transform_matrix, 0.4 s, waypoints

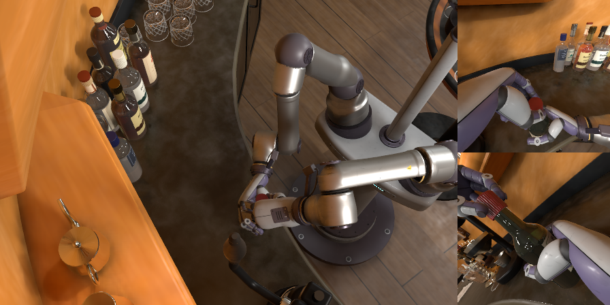R 559 -64 994, 31 93 -18, 95 -31 -1, 27, tips 17 29 135, 25 74 136, 5 70 135, -14 80 132. L 552 -99 1124, -23 -43 -87, -89 46 1, 23, tips 22 -29 137, 24 -68 137, 5 -68 136, -11 -28 71. Camera 858 116 2199, -29 -31 -90, -71 71 -2
right matrix: 0.068 0.949 0.307 0.559 0.167 -0.314 0.935 -0.064 0.984 -0.012 -0.180 0.994; gripper: 0.027; thumb: 0.017 0.029 0.135; index: 0.025 0.074 0.136; middle: 0.005 0.070 0.135; ring: -0.014 0.080 0.132
left matrix: -0.396 -0.889 -0.231 0.552 -0.776 0.458 -0.434 -0.099 0.491 0.007 -0.871 1.124; gripper: 0.023; thumb: 0.022 -0.029 0.137; index: 0.024 -0.068 0.137; middle: 0.005 -0.068 0.136; ring: -0.011 -0.028 0.071

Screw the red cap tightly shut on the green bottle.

right matrix: 0.064 0.952 0.299 0.558 0.169 -0.305 0.937 -0.065 0.983 -0.010 -0.181 0.994; gripper: 0.011; thumb: 0.017 0.053 0.128; index: 0.026 0.064 0.135; middle: 0.005 0.064 0.133; ring: -0.016 0.076 0.131
left matrix: -0.560 -0.761 -0.328 0.552 -0.658 0.649 -0.381 -0.099 0.503 0.002 -0.864 1.124; gripper: 0.008; thumb: 0.012 -0.064 0.123; index: 0.023 -0.052 0.132; middle: 0.005 -0.056 0.132
